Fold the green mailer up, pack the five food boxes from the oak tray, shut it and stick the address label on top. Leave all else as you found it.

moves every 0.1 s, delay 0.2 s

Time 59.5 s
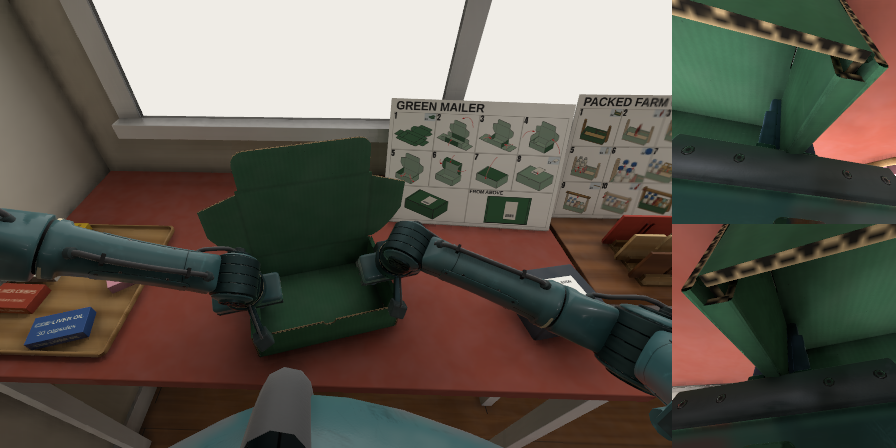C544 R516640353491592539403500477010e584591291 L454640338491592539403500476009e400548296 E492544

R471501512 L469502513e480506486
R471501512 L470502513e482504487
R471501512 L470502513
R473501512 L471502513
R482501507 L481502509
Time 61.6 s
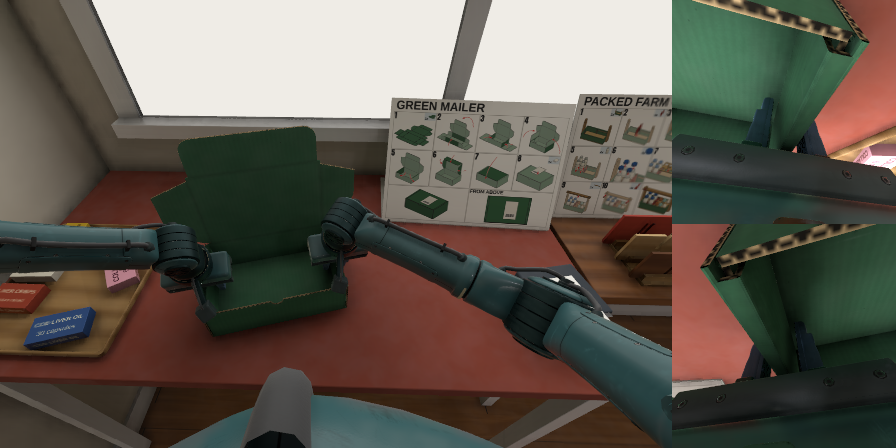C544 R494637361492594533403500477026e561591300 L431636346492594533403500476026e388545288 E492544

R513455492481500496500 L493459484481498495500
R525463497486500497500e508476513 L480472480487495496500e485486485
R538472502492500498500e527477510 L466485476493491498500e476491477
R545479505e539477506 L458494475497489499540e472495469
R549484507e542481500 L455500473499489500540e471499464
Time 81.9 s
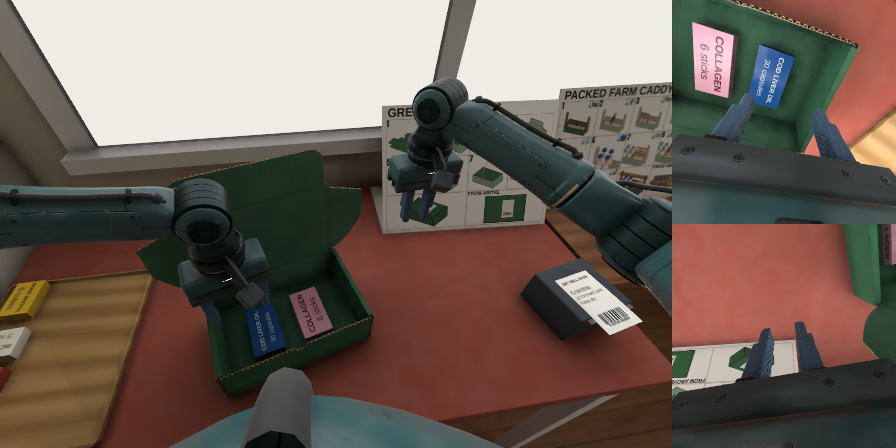C544 R532603361500600500403500477026e583565308 L454616318500600501412501452068e389542289 E492544

L452501478500483501500
L452501478500484501500
L452500479500484500500e472495452
L451500479499484500500
L451500479499484500500
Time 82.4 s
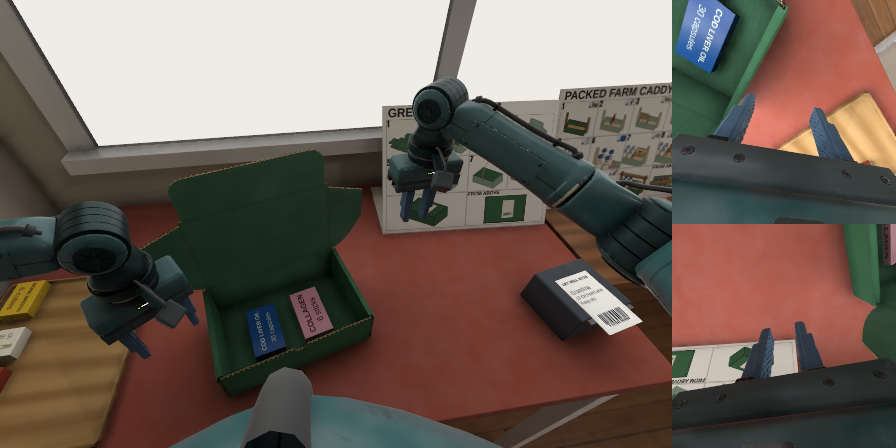C544 R533603361500600500403500477026e583565308 L429616307500600500430500429065e370541268 E492544

L451502481500484501500
L450503485500484501500
L449506490500484500500
L448508494499483500500
L447509497499483500500
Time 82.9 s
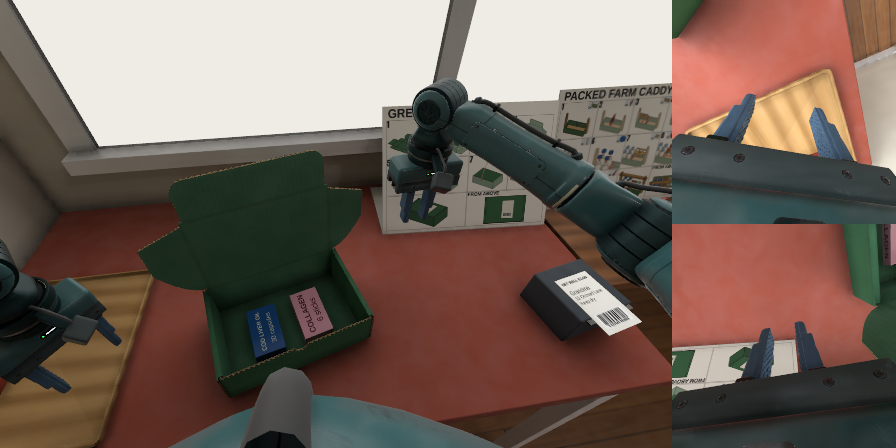C544 R533603361500600500403500477026e583565308 L405616299500600501451500413065e360541241 E492544

L447509499500484501500
L448509498500484501500
L448509498500484501500
L447509498500484500500
L447510498500484500500
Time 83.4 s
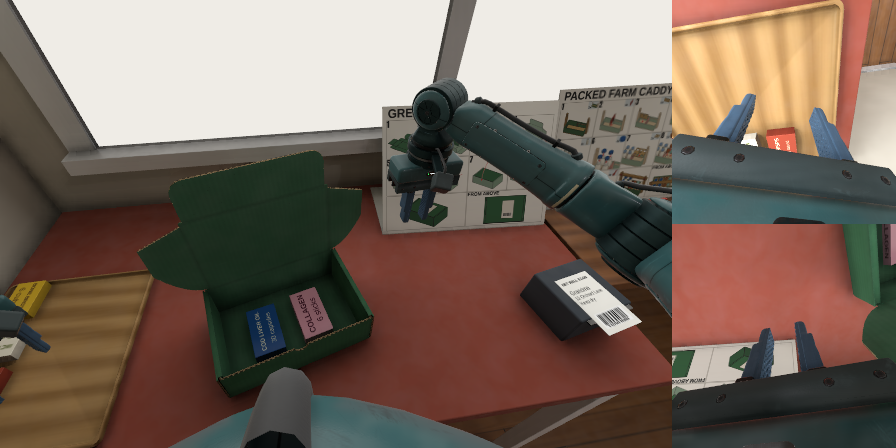C544 R533603361500600500403500477026e583565308 L378621297500600500478500402065e359542228 E492544

L448509498500484501500
L448509498500484501500
L459507499501488501500
L479504500501494501500
hold
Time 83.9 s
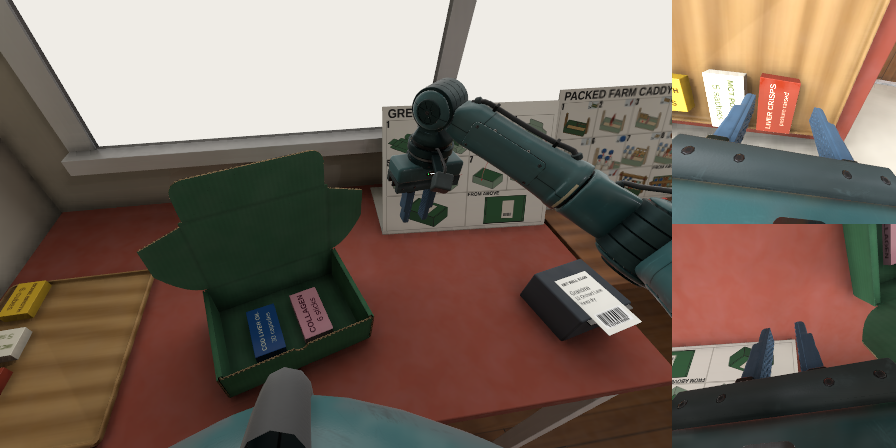C544 R533603361500600500403500477026e583565308 L350626296500600500508500400065e359542227 E492544

hold
L500500500500500500500
hold
hold
L499513502
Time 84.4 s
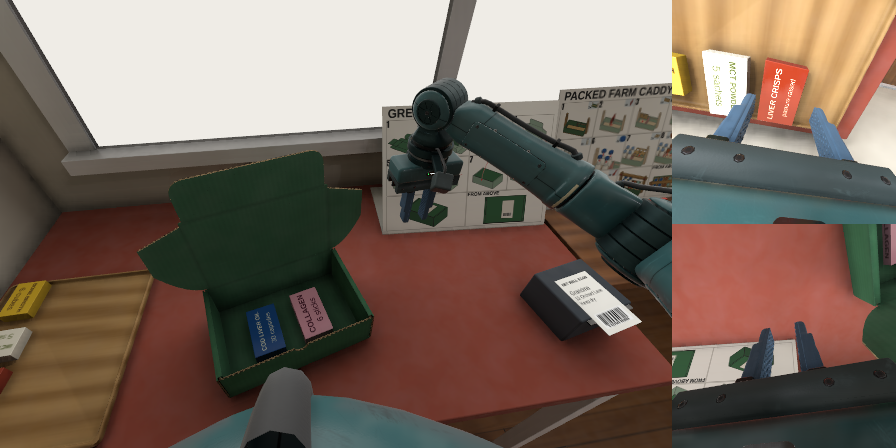C544 R533603361500600500403500477026e583565308 L345627295500600500513500401065e359542227 E492544

L497527504500499500500e499503518
L497532502e500503520
L498526501
L500517499
L500509500
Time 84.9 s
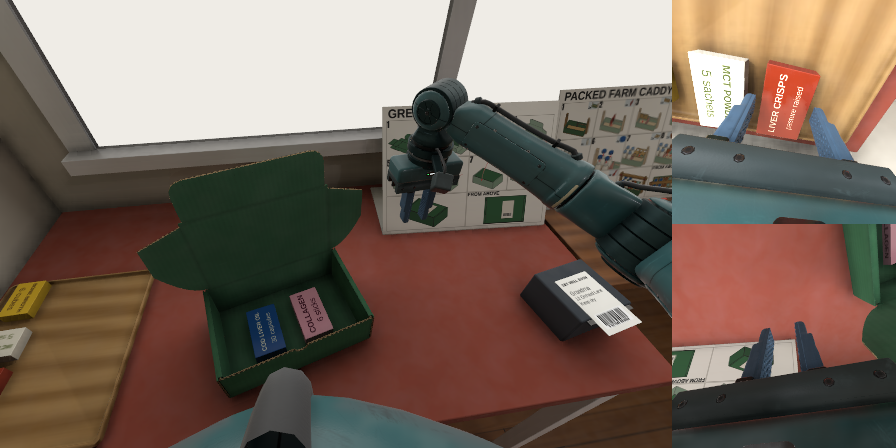C544 R533603361500600500403500477026e584565308 L344637296500600500514500401065e360543233 E492544

hold
hold
hold
L500500500500500500460
L500500500500500500460
L500501500500500500460
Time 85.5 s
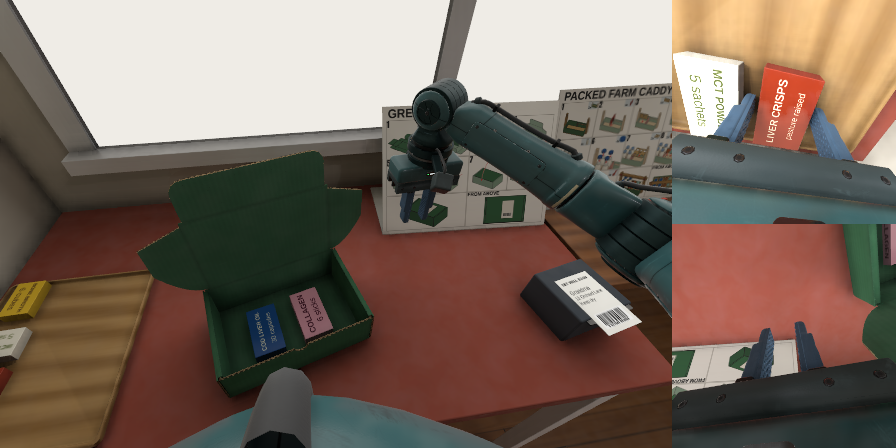C544 R533603361500600500403500477026e583565308 L344640297500600500514500401065e360544235 E492544

L500500500500500500460
L500500500500500500490
L500500500500500500490
L500500500500500500490
L500500500500500500490
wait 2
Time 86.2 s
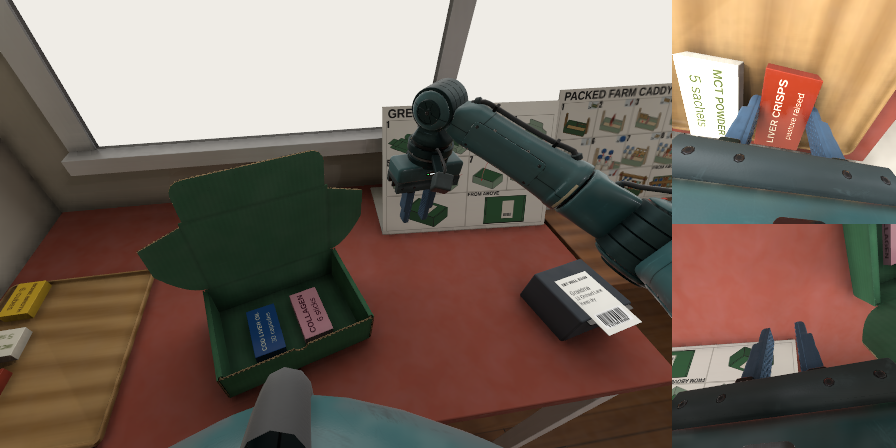C544 R533603361500600500403500477026e583565308 L344640297500600500514500401051e360544235 E492544

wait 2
L501482500
L505465501500501500500
L521463502500505500500
L538474503499510500500
L549483505499513500500
L553488505500514500500
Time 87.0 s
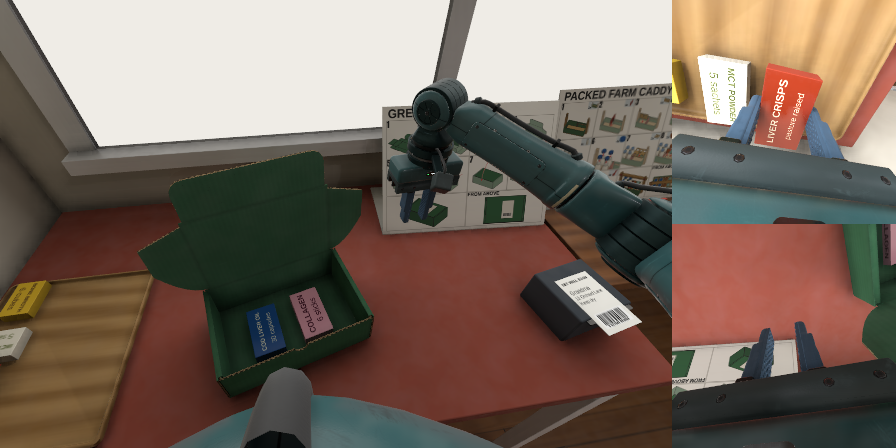C544 R533603361500600500403500477026e583565308 L348630297500600501511501401051e359542230 E492544

L555490505500515499500
L555490505500515499500
L555490505500514499500
L555490505500514500500
L554490504500514500500e501497525
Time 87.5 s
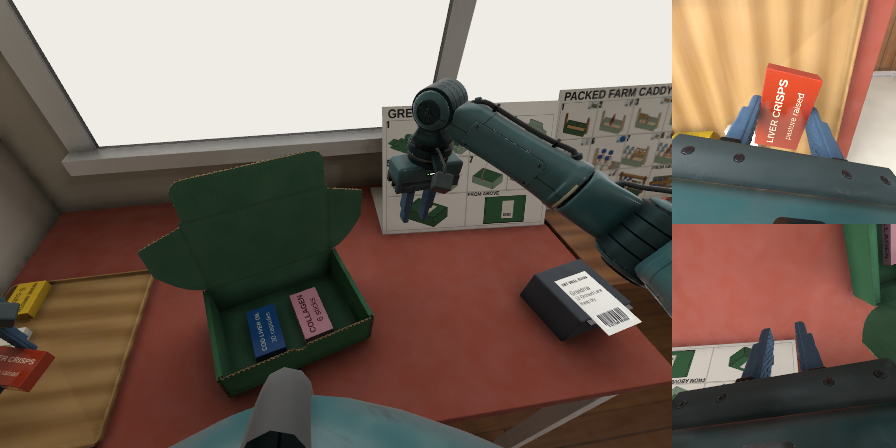C544 R533603361500600500403500477026e583565308 L375623299500600500486500401051e359542230 E492544

L554490505500514499500
L554490505500514499500
L555491506499515500500
L554492509500515500500
L553495513500514500500e516496549
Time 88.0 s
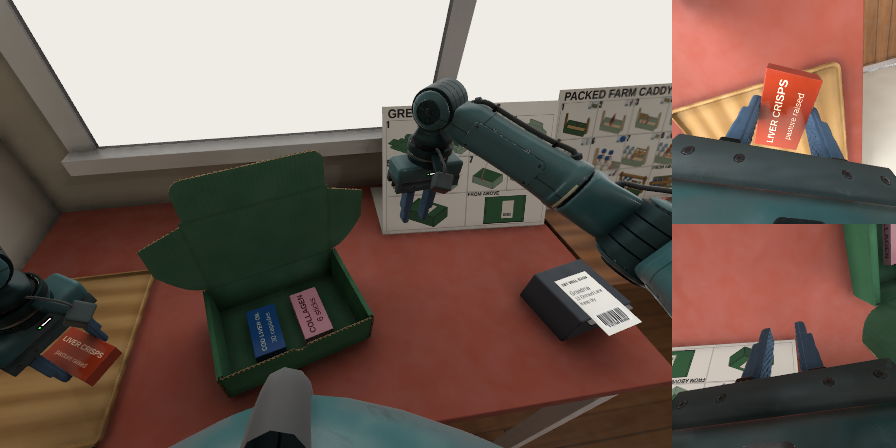C544 R533603361500600500403500477026e583565308 L403618302500600500462500408051e361541243 E492544

L552498517500514499500e522496552
L551499521500514499500
L551499522500515500500
L551500522500515500500
L551500522500514500500
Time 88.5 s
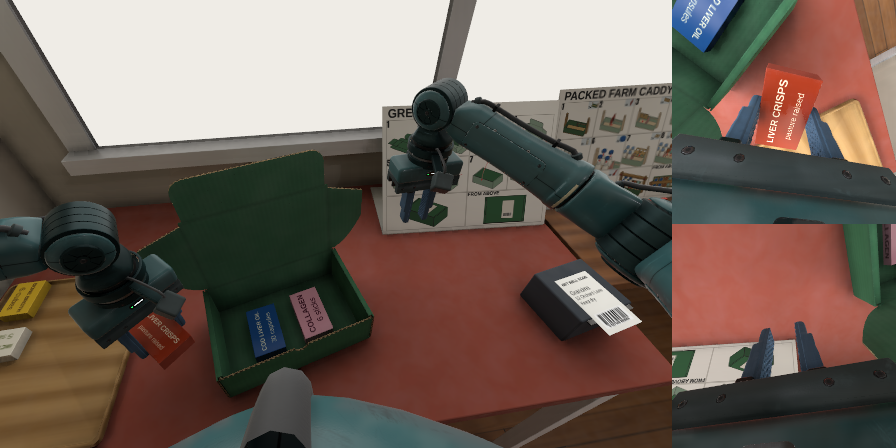C544 R533603361500600500403500477026e583565308 L428615308500600500441500419051e371540268 E492544

L551500522500514499500e540502539
L551500522501514499500e543499536
L551500523501514499500
L551500522500514500500
L550501522500514500500
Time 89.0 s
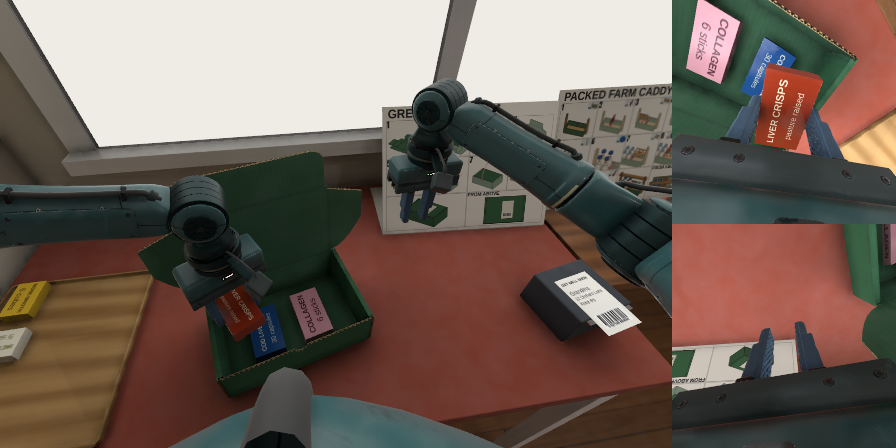C544 R533603361500600500403500477026e583565308 L458615320500600500420500439051e391541291 E492544

L543512518501513500500
L533524515501510499500
L518539508e523522505
L506545503e514523501
L499535500501500500500
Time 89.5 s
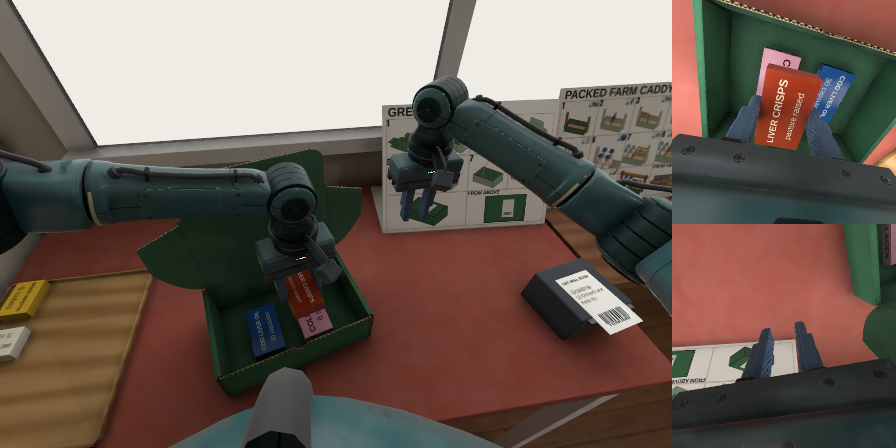C544 R532602361500600500403500477026e583565308 L480618329499600500409499458051e414546302 E492544

L498518500
L499508500
L499506500
L499504500
hold
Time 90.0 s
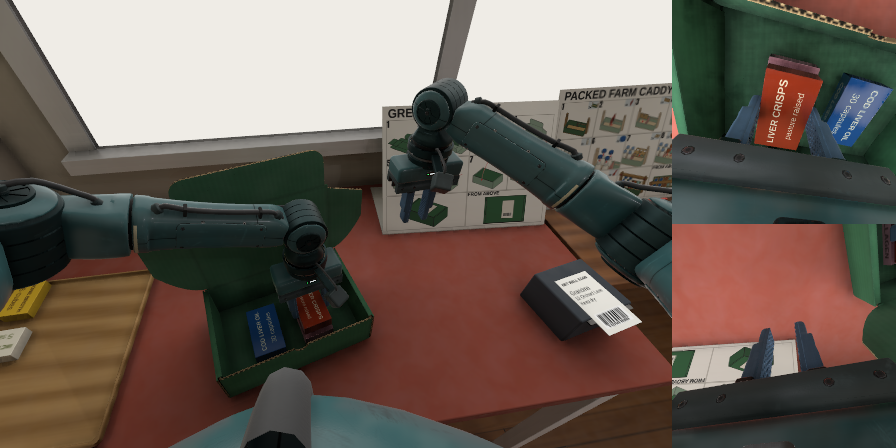C544 R533603361500600500403500477026e583565308 L483634331500600500408500460051e418554302 E492544

hold
L500500500500500500515
hold
hold
hold
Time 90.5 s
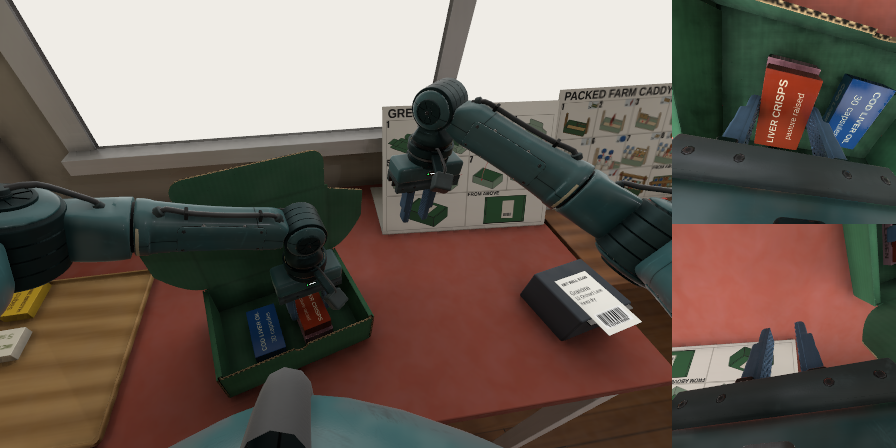C544 R533603361500600500403500477026e583565308 L483635331500600500408500460059e418555302 E492544

L500497500
L500477500
L498457499
L488452495500497500500e481471498
L476462489499493500500
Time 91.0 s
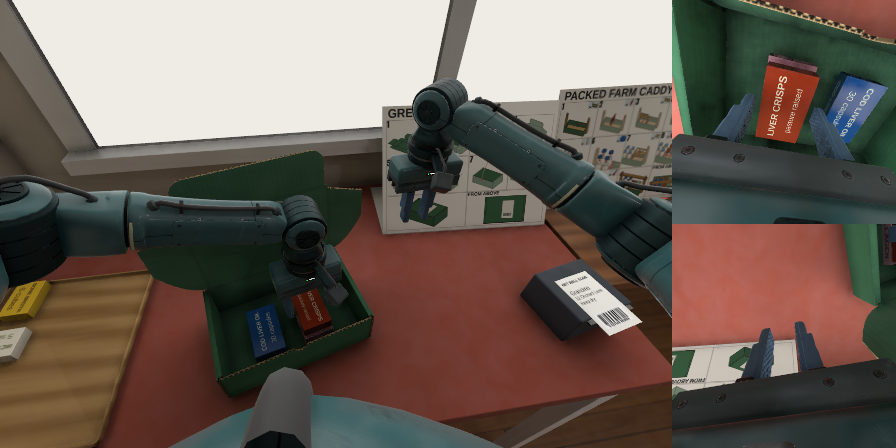C544 R533603361500600500403500477026e583565308 L483629331500600500408500460066e417553302 E492544

L462478483499489500500
L453492479500487500504
L448499476500485500500
L447501476499485501500e452494469
L448501476499485501500e457493467
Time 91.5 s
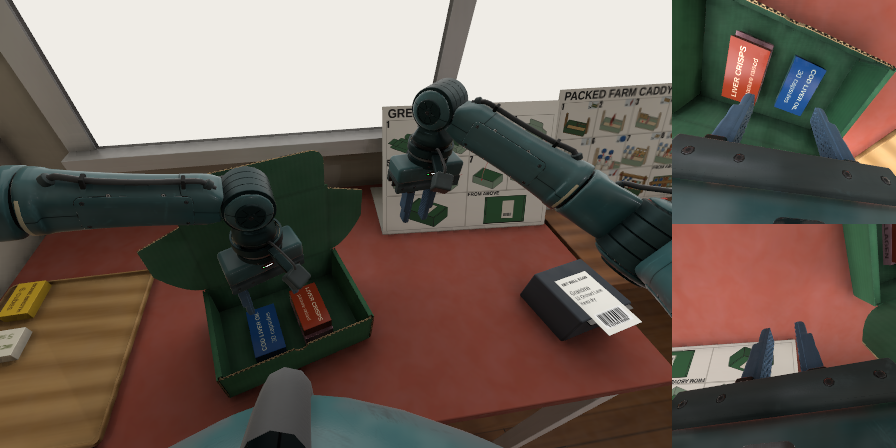C544 R533603361500600500403500477026e583565308 L468616324500600501414501448067e400543296 E492544

L448500477500485500500
L448500476500485500500
L447500476499485500500
L448500476499486501500
L448501477499485501500
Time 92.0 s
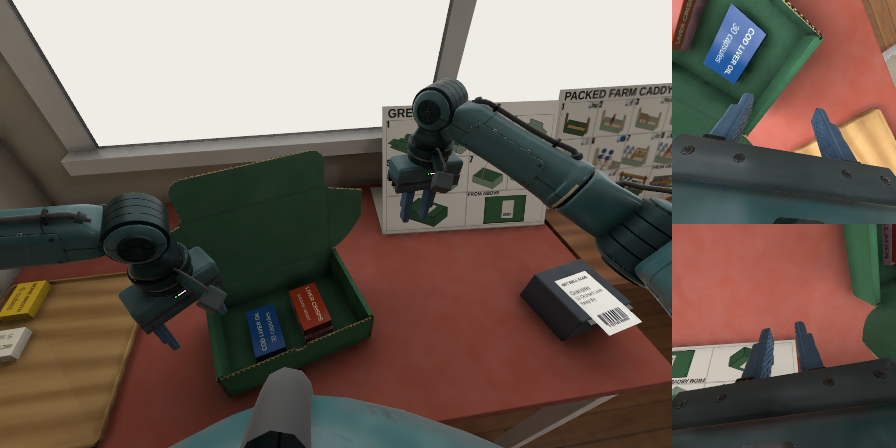C544 R533603361500600500403500477026e583565308 L441616312501600501432501427070e377541277 E492544

L447502482500485500500e476497448
L445503488500485500500
L444504497500485500500
L444507504499485501500
L444508509499485501500
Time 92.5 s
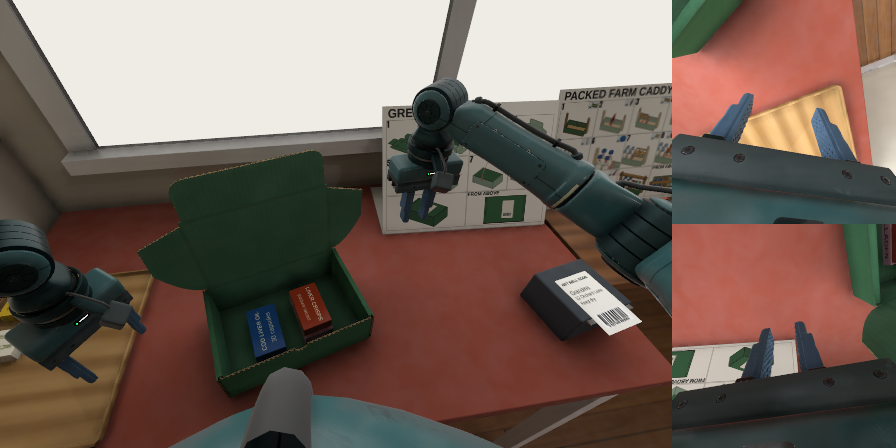C544 R533603361500600500403500477026e583565308 L410616302500600501456501410070e362540250 E492544

L445508511500485500500
L444508511500485500500
L444509511500485501500
L444508512500486501500
L444508511500486501500e500498505
